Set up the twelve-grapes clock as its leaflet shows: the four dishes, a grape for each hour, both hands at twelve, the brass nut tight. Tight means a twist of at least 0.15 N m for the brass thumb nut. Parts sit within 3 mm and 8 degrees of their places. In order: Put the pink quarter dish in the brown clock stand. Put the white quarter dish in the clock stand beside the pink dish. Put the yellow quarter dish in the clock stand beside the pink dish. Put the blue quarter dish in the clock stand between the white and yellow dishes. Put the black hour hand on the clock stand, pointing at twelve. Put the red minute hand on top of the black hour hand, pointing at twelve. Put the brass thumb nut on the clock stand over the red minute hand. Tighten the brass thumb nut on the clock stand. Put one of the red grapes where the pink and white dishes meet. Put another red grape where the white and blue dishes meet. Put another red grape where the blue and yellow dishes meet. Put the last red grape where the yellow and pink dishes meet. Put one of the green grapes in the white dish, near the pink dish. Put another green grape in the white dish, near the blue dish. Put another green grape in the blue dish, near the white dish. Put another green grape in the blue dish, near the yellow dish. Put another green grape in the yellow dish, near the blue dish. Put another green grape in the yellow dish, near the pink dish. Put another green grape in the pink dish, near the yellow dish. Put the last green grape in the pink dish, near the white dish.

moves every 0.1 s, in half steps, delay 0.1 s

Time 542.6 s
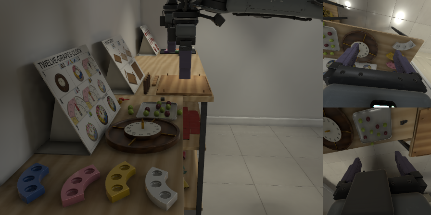C519 R512535529500600500506500600094e601494539 L518541442500600500493500400094e605496421

hold
R500504500 L500504500
R500516500e500516500 L500516500e500516500
R500532500e500534500 L500532500e500534500
R500546500e500544500 L502544499e500542500
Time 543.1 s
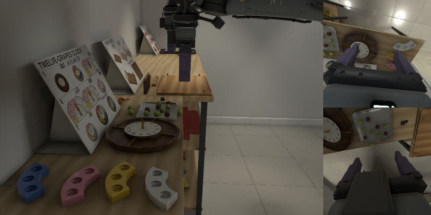C519 R512538529500600500506500600094e601495539 L518544442500600500493500400094e606498421

R500552500e501542502 L500552500e502542499
R500546500e501542502 L500548500e500540500
R500542500e502540499 L500542500e500540500
R500538500e500540500 L500538500e500540500
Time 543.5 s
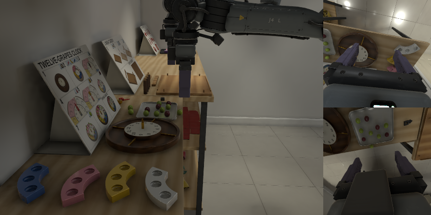C519 R512549529500600500506500600094e601505539 L518554442500600500493500400094e606507421

R500538500e500540500 L500538500e500540500
R500538500e500540500 L500540500e500540500
R500540500e500540500 L500540500e500540500
R500532500e499540498 L500532500e498540501
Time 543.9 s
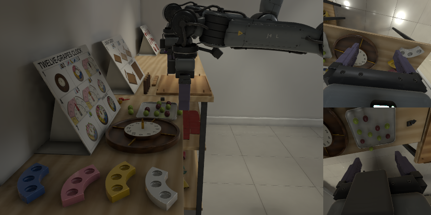C519 R512558529500600500507500600094e601514539 L518563442500600500493500400094e606516421

R500518500e499532498 L500518500e498532501
hold
hold
hold
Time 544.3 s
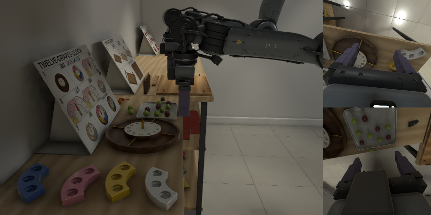C519 R512561529500600500506500600094e601520539 L518566442500600500493500400094e606522421

hold
hold
B502502495
B510507482
B520513464
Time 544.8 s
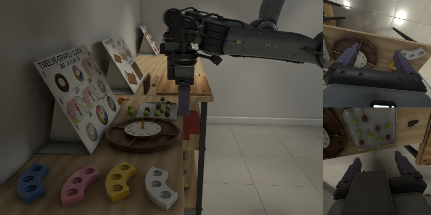C519 R512561529500600500507500600094e601520539 L518567442500600500493500400094e605522421

B528517449
B532520442
B532520442
B529518448
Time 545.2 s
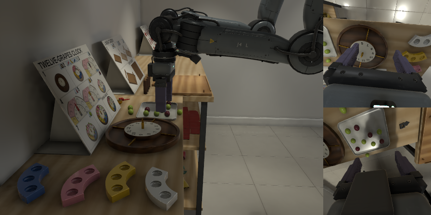C519 R508561539500600500521500598094e598520536 L501566452500600500479500402094e585522419

B521514461
B511507480
hold
hold
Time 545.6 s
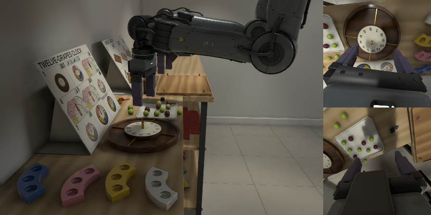C519 R505561547500600500532500595094e594520534 L488566462500600500467500405094e568522419

hold
hold
hold
hold
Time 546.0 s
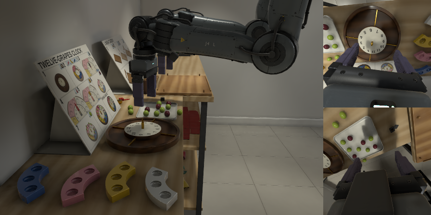C519 R506561547500600500532500595094e595520534 L489566462500600500468500405094e569522419

R530504504 L488506476500508500472
R562508508 L471510451500520500500
R590512510e580512473 L461516430500532500500
R605512515e593508465 L453518421500540500500
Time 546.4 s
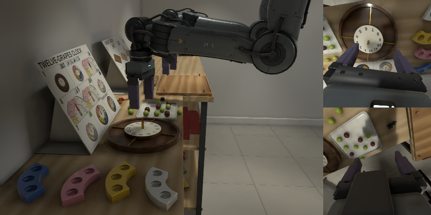C519 R512562548500600500532500595094e601521533 L486568456500600500461500408094e568522419

R614514516 L452518417500548500500
R615516514 L455518420498552501500
R612520514 L455518423498554501500
R604524514 L453516421500556500500
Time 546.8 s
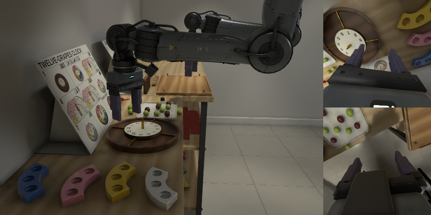C519 R537565551500600500532500595094e623522526 L476572439500600500431501427066e564521420

R574532510 L455516423500556500500
R539536506 L455516423498556501500
R514524501 L453516421498556501500
R503508500 L453516421501554502500
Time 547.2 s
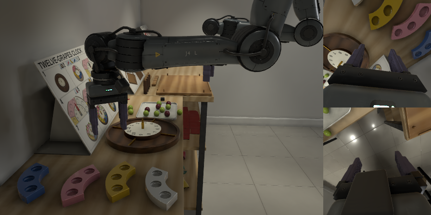C519 R553571553500600500532500595094e637518520 L466576422501600500407501463066e554520417

L453518421501552502500
L455522423498548501500
L460532432498540501500
L469542445500532500500
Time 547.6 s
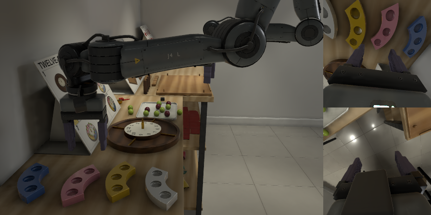C519 R554572553500600500532500595094e638518520 L456580404500600500400500502066e542515408

L484538469500520500500
L495528491501510502500
L501516502
R501500502 L501504502498502501500
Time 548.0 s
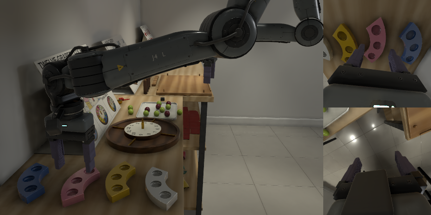C519 R554572553500600500532500595094e638518520 L451588397500600501402500519066e535511399

hold
hold
hold
hold
L499522498
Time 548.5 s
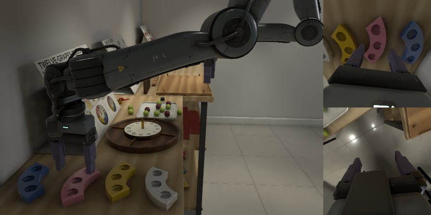C519 R554572553500600500532500595094e638518520 L452588397500600500402500520066e536511399

L499542496
L499538496
L499526498
L500514500
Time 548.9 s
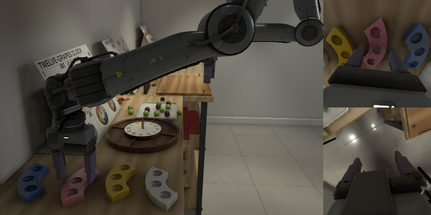C519 R554572553500600500532500595094e638518520 L451595396500600500402500520066e533509398

hold
L500500500
hold
L500500500500500500476
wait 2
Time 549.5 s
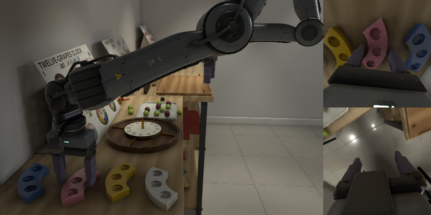C519 R554572553500600500532500595094e638518520 L451597396500600500402500520066e533509398

hold
hold
hold
L500496500
L500480503500500500490
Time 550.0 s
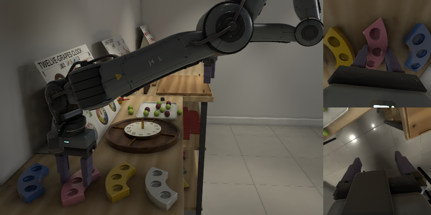C519 R554572553500600500532500595094e638518520 L451597396500600500402500520048e533509398

L499460508500498500500
L509448538500492500500
L517444572502484499500
L525466600502476499500
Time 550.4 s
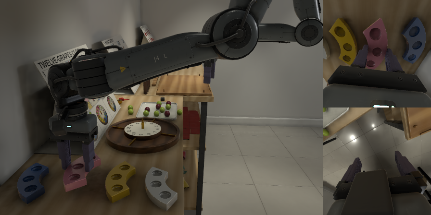C519 R554572553500600500532500595094e638518520 L453588402499600500401499516048e537511400

L527488611500466500500
L528500613499460498500
L528500613500458500500
L526498613500458500500
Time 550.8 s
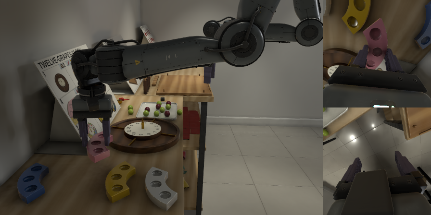C519 R554572553500600500532500595094e638518520 L459585426500600500401500489048e544516412

L527500611502460499500
L526500607502466499500
L525504600500472500500
L516510568500482500500
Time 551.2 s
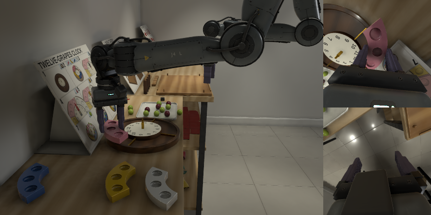C519 R554572553500600500532500595094e638518520 L465585450500600500408500461048e549518420

L509514538
L502508511501498502500
L500500503
hold
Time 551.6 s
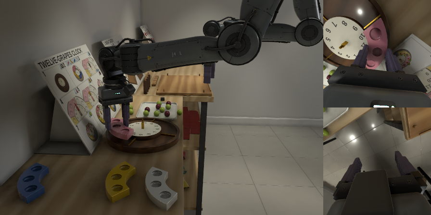C519 R554572553500600500532500595094e638518520 L467587457500600500410500456048e549518423

hold
L497510500
L497520500
L500524500
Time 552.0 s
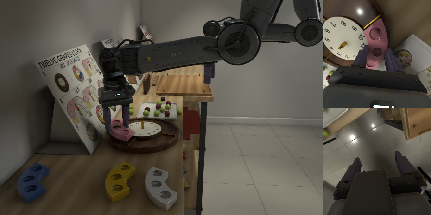C519 R554572553500600500532500595094e638518520 L466589457500600500410500456048e548517423

L500520500
L500512500
hold
hold
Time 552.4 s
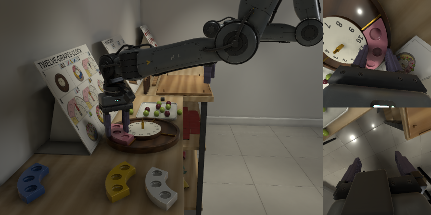C519 R554572553500600500532500595094e638518520 L466592457500600500410500456048e547517422

L500500500499500498518
hold
L500500500500500500500
hold
hold
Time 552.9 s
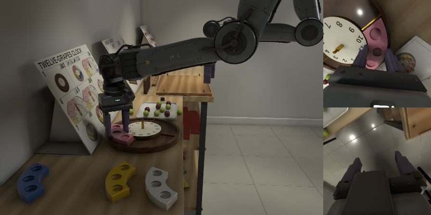C519 R554572553500600500532500595094e638518520 L466593457500600500410500456048e547517423

hold
L502496499
L508478485
L518462466500502500500
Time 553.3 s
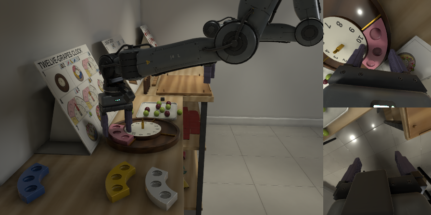C519 R554572553500600500532500595094e638518520 L466592457500600500410500456066e547517422

L535470433500506500500
L548488403500508500500
L555498389500512500500
L558500390500514500500
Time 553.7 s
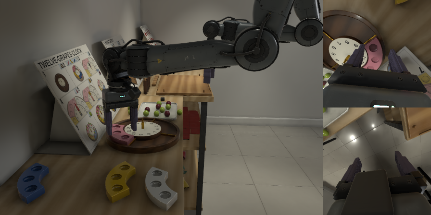C519 R554572553500600500532500595094e638518520 L473586444500600500409500459066e559521418

L555500392499514498500
L555500392499512498500
L555500392500512500500
L555502392500512500500
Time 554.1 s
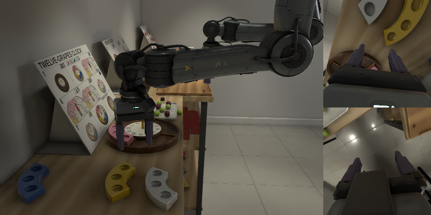C519 R554572553500600500532500595094e638518520 L486586420500600500405500469066e574522414

L553504399499510498500
L546506413499508498500
L530510443499506498500
L514512470
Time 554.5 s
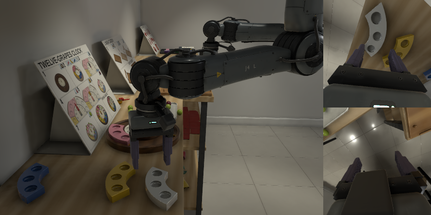C519 R554572553500600500532500595094e638518520 L497587397500600500403500476066e582522416

L505508488
hold
hold
hold
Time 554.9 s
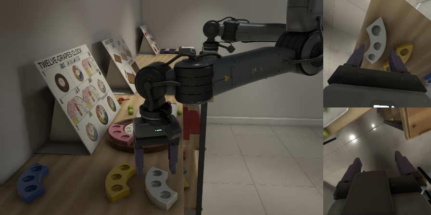C519 R554572553500600500532500595094e638518520 L499588393501600500403501478066e582522415

hold
L499522498
L499540498e508500475
L500538497e506500479
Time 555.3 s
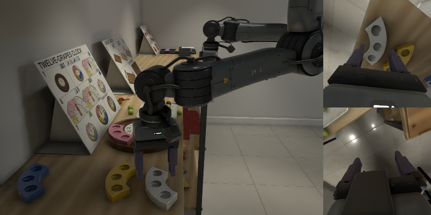C519 R554572553500600500532500595094e638518520 L499592393501600500403501478066e582522413

L500528500501500502500
L499514498
hold
hold
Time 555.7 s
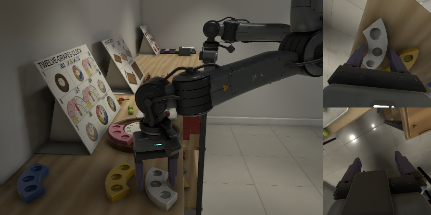C519 R554572553500600500532500595094e638518520 L499597393500600500403500478066e583522410

hold
hold
L500500500500500500476
hold
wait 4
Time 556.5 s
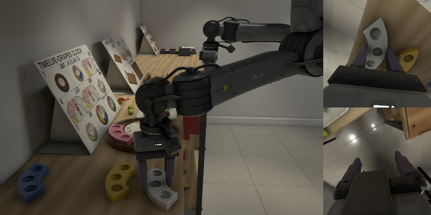C519 R554572553500600500532500595094e638518520 L499597393500600500403500478048e583522410

hold
hold
L500486500
L500462500500500500490
L497434508
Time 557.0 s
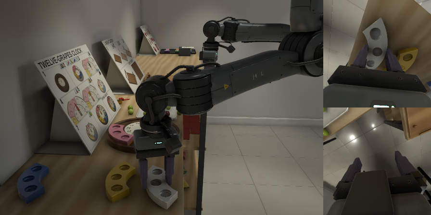C519 R554572553500600500532500595094e638518520 L499594393500600500403500478048e583522411

L492408525500504500500
L486414554500514500500
L478446585500526500500
L475478603499534498500
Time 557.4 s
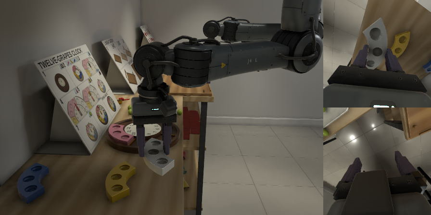C519 R554572553500600500532500595094e638518520 L497578402500600500401500485048e582522423

L473492607500540500500
L473498607500546500500
L473500607502548499500
L474500604503548500500
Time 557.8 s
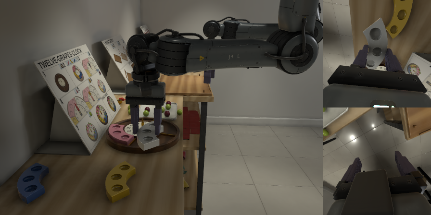C519 R554572553500600500532500595094e638518520 L492576425500600499401500517048e579522422

L474498602501550502500
L474498602500552500500
L474498602502550499500
L474498604503550500500
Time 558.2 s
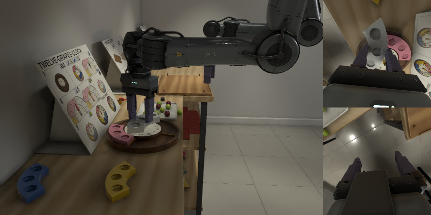C519 R554572553500600500532500595094e638518520 L486576448500600499415501553048e569522423

L476500605501548502500
L475500603500546500500
L473500607500542500500
L474512604503536500500
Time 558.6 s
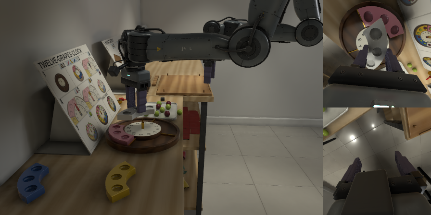C519 R554572553500600500532500595094e638518520 L480576471500600499440501580047e556519427

L479538589503530500500
L487550556500520500500
L494546521
L498530504
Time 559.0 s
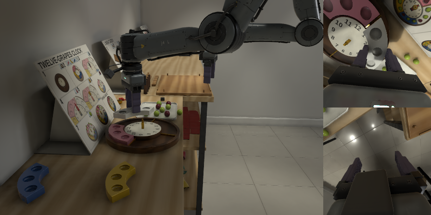C519 R554572553500600500532500595094e638518520 L476584487500600499457501590047e539513431

L499512498
hold
hold
hold
L502510499
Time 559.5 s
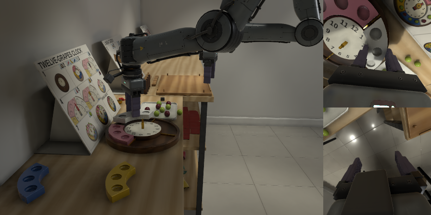C519 R554572553500600500532500595094e638518520 L476587487500600500456500590047e538512430

L500520500
L500524500
L500520500
L500512500
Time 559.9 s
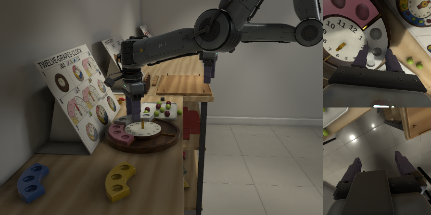C519 R554572553500600500532500595094e638518520 L476591487500600500456500590047e536511430

hold
hold
L499500498500500500519
hold
hold
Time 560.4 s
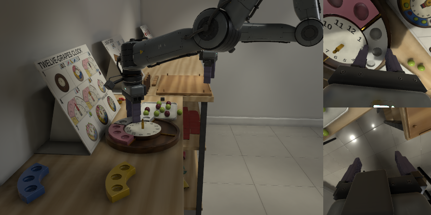C519 R554572553500600500532500595094e638518520 L476593487500600500456500590047e536511430

hold
hold
hold
L500496500
